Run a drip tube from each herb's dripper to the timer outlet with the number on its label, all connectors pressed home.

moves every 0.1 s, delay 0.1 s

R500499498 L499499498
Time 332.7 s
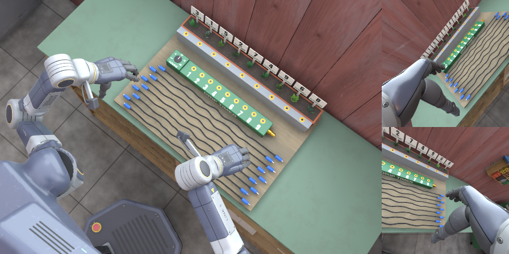C574 R529775306500600500586500551096t515488623i521606624m504606625r487607622l472604602e543739225 L450772363500600499414500449096t515512623i521394624m504394625r487393622l472396602e378779342

Lm500502500
Li498500500m500519499r500511501l500502501
L500499499i496500500m500544485r500542494l502524507
R499500499 Li495500500m502555462r502564467l506554496
Lm502542456r503552448l507562468
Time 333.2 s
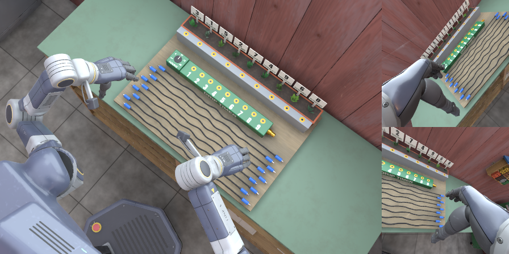C574 R529775306500600500586500551096t515488623i521606624m504606625r487607622l472604602e543739224 L450772363500600499414500449086t515512623i518395624m504427618r487422620l473410608e378779342

Li498500500m502519468r502525456l504538454
Ll502512462
Lm500501494r500500495l500500484
Lm500500496r500499495l501500494
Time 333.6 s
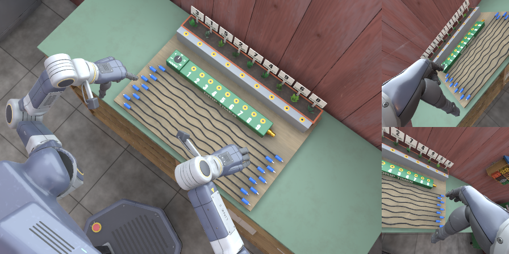C574 R529775306500600500586500551096t515488623i521606624m504606625r487607622l472604602e543739225 L450772363500600499414500449072t515512623i516395624m506457578r490461571l478461563e378778342

Rm500498500 Ll500500498
Ri498500500m500481499r500489501l500498501 Lm500500498
Ri496500500m500456485r500458494l502476507
Ri495500500m502444462r502436467l506446496
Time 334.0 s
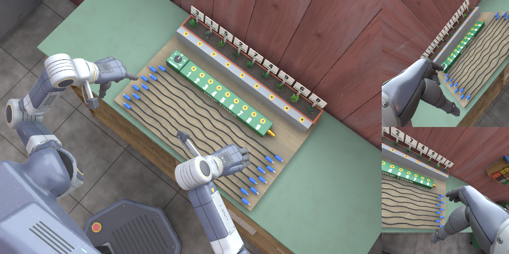C574 R529775306500600500586500551096t515488623i520606624m504595625r487600622l472603603e543739225 L450772363500600499414500449072t515512623i516395624m506457575r490460567l478461560e378778342

Rm502458456r503448447l507438468
Ri498500500m502482468r502476456l504462454
Rm501496486l502488462
Rm500499494l500500484
